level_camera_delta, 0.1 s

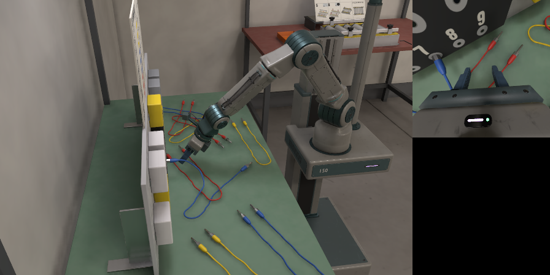R -99 773 1138, -55 82 15, 29 1 96, 50. Base. Camera 821, -1 52 85, 100 2 0

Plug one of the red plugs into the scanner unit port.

R497496502500499498500 B500500500
